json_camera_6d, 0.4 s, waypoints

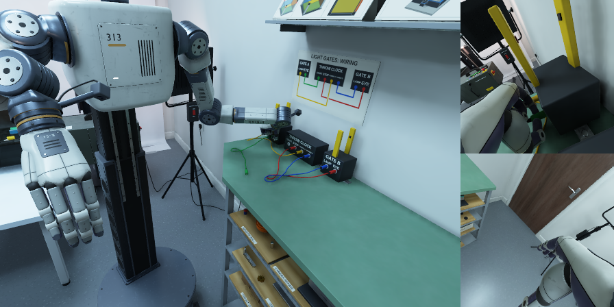R -243 95 424, -4 89 45, 67 36 -65, 96, tips 15 -12 123, 21 106 124, 4 106 125, -13 107 122, -28 104 102. L 214 -79 1337, 10 75 66, 48 55 -69, 0, tips 16 -36 105, 19 -57 108, 6 -45 63, -10 -43 56, -22 -42 51. Base. Camera 546, 5 -89 -45
{"right": {"position": [-0.243, 0.095, 0.424], "rotation": [0.745, -0.268, 0.611, 0.666, 0.359, -0.654], "gripper": 0.096, "thumb": [0.015, -0.012, 0.123], "index": [0.021, 0.106, 0.124], "middle": [0.004, 0.106, 0.125], "ring": [-0.013, 0.107, 0.122], "little": [-0.028, 0.104, 0.102]}, "left": {"position": [0.214, -0.079, 1.337], "rotation": [0.874, -0.380, 0.303, 0.477, 0.547, -0.688], "gripper": 0.000, "thumb": [0.016, -0.036, 0.105], "index": [0.019, -0.057, 0.108], "middle": [0.006, -0.045, 0.063], "ring": [-0.010, -0.043, 0.056], "little": [-0.022, -0.042, 0.051]}, "base": [0.000, 0.000, 0.000]}

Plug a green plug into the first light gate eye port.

{"right": {"position": [-0.241, 0.094, 0.425], "rotation": [0.745, -0.267, 0.611, 0.666, 0.360, -0.654], "gripper": 0.096, "thumb": [0.015, -0.012, 0.123], "index": [0.021, 0.106, 0.124], "middle": [0.004, 0.106, 0.125], "ring": [-0.013, 0.107, 0.122], "little": [-0.028, 0.104, 0.102]}, "left": {"position": [0.229, -0.082, 1.343], "rotation": [0.866, -0.392, 0.309, 0.489, 0.542, -0.683], "gripper": 0.000, "thumb": [0.020, -0.053, 0.095], "index": [0.023, -0.039, 0.096], "middle": [0.006, -0.045, 0.063], "ring": [-0.011, -0.043, 0.055], "little": [-0.022, -0.042, 0.051]}, "base": [0.000, 0.000, 0.000]}
